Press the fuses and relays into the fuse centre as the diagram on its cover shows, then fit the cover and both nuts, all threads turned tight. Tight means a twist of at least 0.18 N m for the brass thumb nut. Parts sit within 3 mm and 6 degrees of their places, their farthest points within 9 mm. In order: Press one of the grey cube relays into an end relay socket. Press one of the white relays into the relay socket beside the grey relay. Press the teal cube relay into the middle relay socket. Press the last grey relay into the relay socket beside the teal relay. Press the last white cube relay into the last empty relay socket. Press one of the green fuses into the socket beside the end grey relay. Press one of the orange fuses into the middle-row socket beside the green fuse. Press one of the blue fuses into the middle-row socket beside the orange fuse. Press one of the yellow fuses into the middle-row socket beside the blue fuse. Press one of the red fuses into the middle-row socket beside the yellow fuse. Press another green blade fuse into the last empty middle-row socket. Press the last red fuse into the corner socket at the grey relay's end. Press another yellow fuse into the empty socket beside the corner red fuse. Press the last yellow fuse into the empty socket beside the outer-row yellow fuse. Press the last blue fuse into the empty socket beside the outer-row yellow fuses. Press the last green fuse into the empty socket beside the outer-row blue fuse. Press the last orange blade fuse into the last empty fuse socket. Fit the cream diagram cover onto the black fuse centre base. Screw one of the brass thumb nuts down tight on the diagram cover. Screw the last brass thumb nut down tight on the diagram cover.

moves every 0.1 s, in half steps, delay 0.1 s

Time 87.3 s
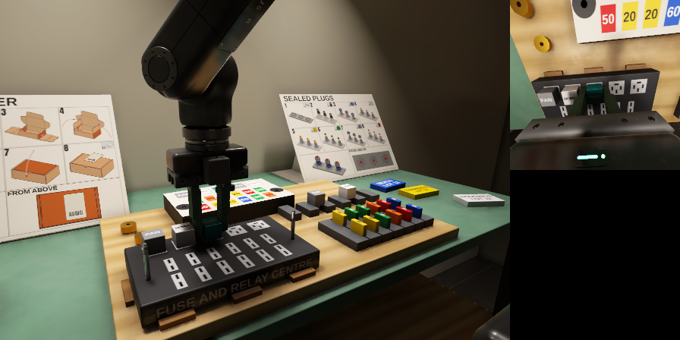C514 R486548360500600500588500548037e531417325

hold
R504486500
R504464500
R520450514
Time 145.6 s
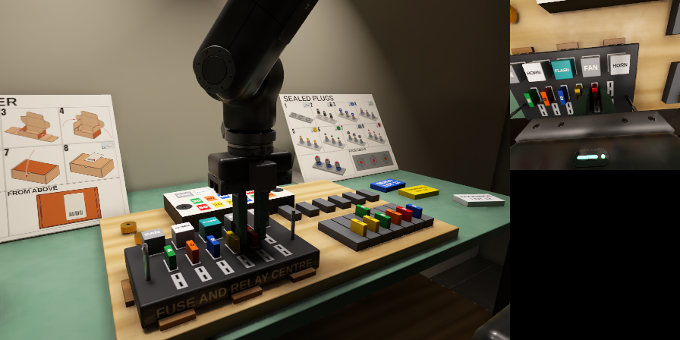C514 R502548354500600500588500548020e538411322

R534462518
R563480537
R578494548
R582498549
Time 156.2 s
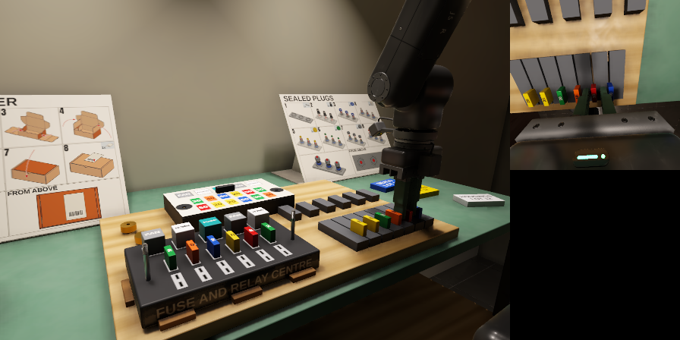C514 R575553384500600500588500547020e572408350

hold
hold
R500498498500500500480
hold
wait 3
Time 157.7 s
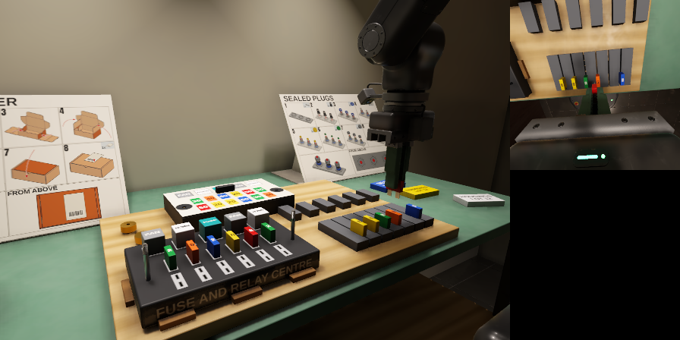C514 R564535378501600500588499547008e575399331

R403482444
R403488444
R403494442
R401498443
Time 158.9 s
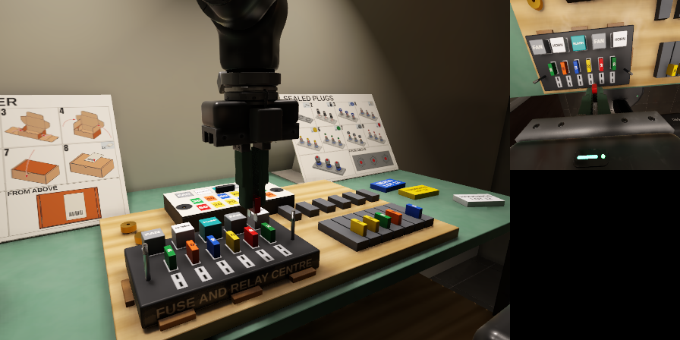C514 R500531342501600500588499547008e553402312

R407530446
R427540456
R455548475
R481544490
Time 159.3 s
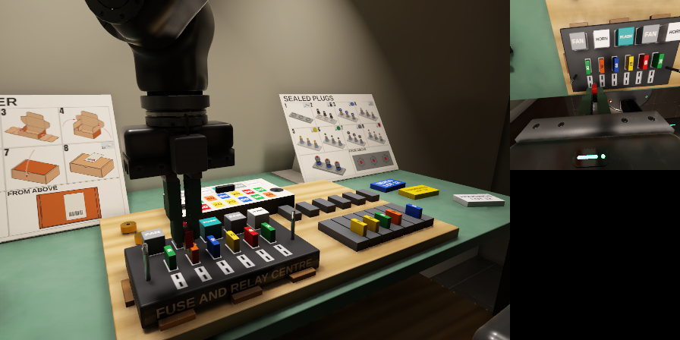C514 R482539332501600500588499548008e539409308

R496528498
R502512500
R502504500
hold
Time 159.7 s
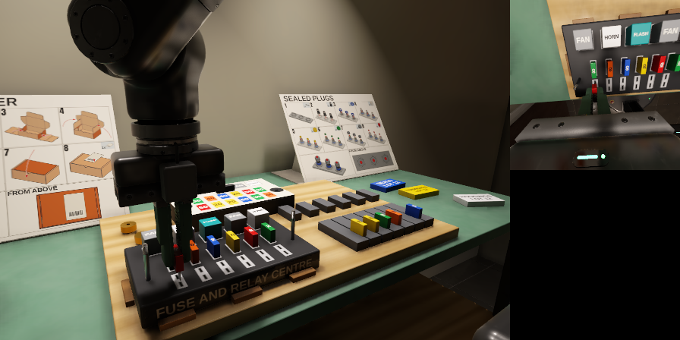C514 R480544331500600500588500547008e533413308

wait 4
R504498502
hold
hold
hold
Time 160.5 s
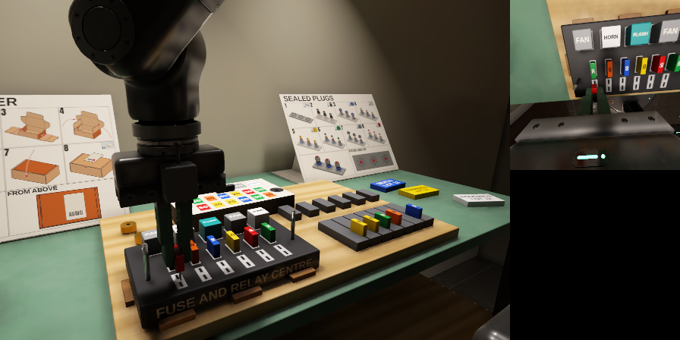C514 R480544331500600500588500548008e533413308

R502508500
R502518500
R502526500
R502528500
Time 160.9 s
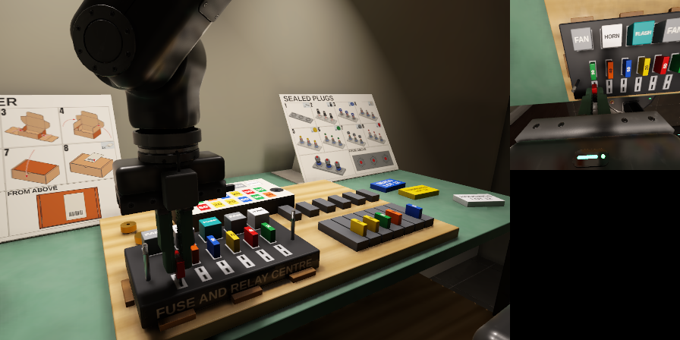C514 R480547331500600500588500548008e531414308

R502534500
R502536500
R502522500
R502504500
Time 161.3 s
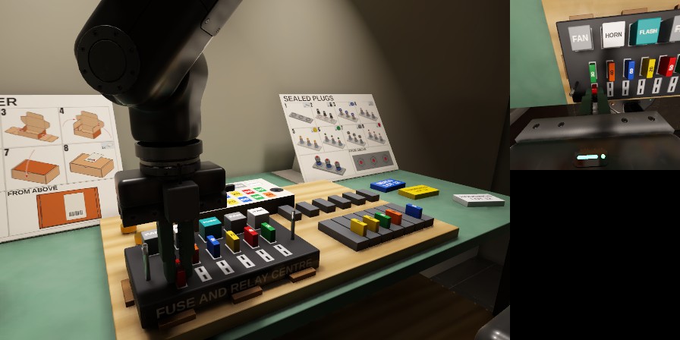C514 R480549331500600500588500548008e529415309

R502500500
hold
hold
R502500500500500500512
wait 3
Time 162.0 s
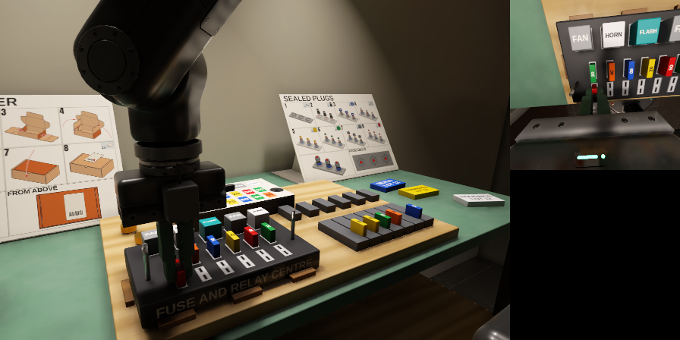C514 R480549331500600500588500548008e529415309

hold
hold
R502486502
R504462502
R521446512
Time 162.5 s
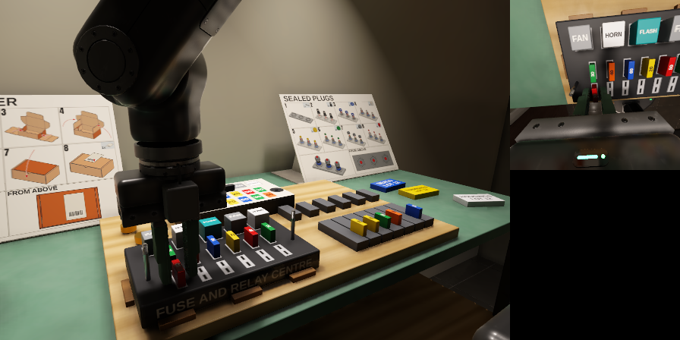C514 R480548331500600500588500548020e530415309

R551444528
R577456544
R590472550
R592488552
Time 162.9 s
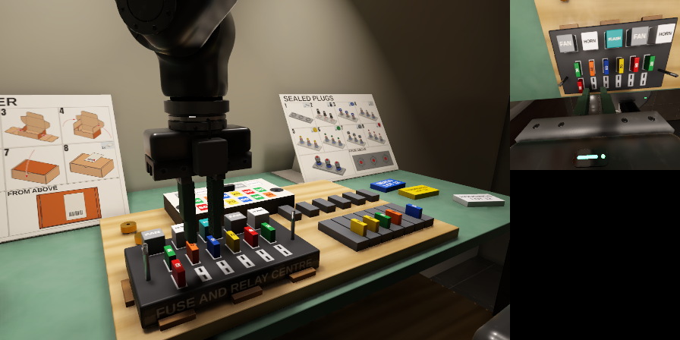C514 R490538337500600500588500548020e542407310

R594496552
R597498554
R597498554
R595498554
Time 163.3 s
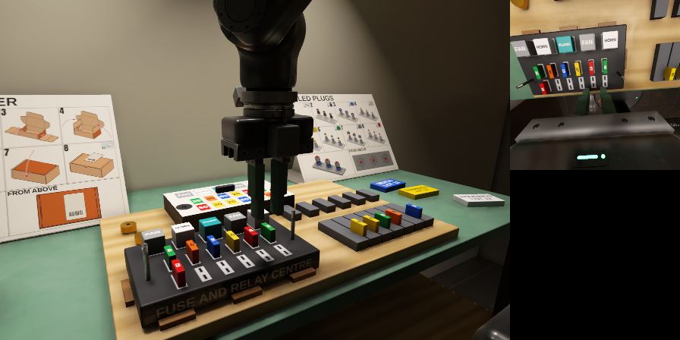C514 R510536348500600500588500548020e553402315

R595500554
R595504554
R593508554
R588522551
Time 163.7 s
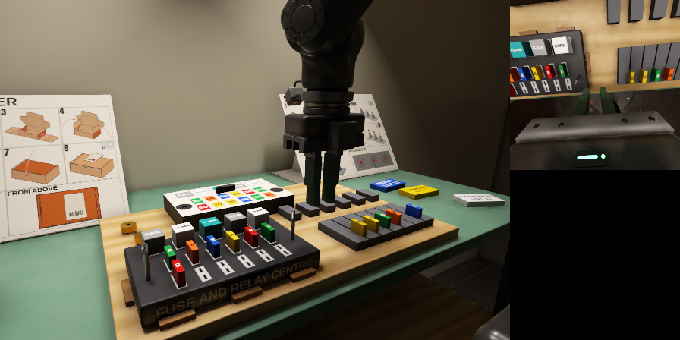C514 R531536359499600500588500548020e563400320

R580542547
R558556534
R528560517
R509552505
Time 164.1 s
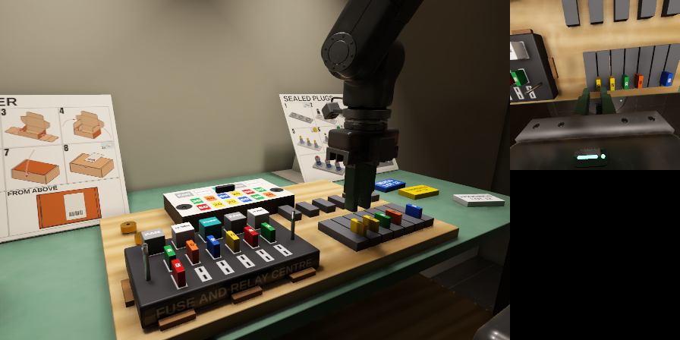C514 R547544369500600500588500547020e563403331

R502534500
R502516500500500500500
R502506498
hold
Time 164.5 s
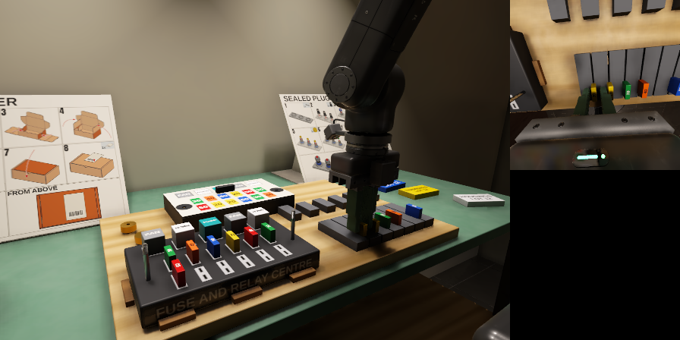C514 R548552370500600500588500548020e557407338

hold
R500498500
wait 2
R498500500
hold
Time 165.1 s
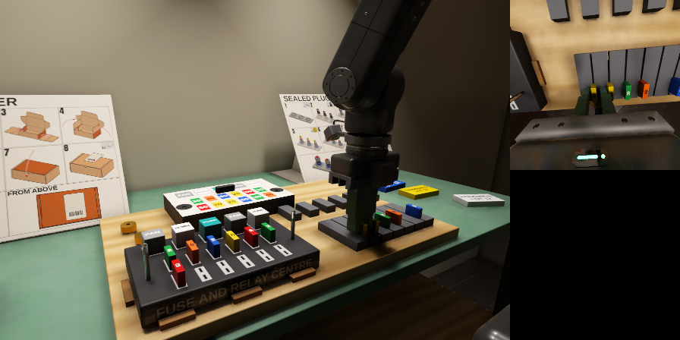C514 R548552370500600500588500548020e557407338

hold
R502498498
hold
R502500498500500500480
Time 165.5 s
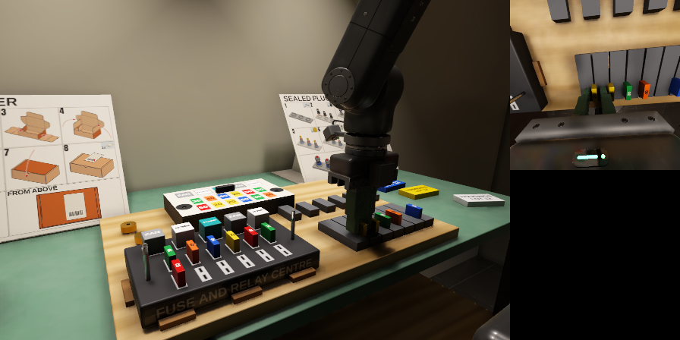C514 R548552370500600500588500548020e556407338

R500500500
hold
hold
hold
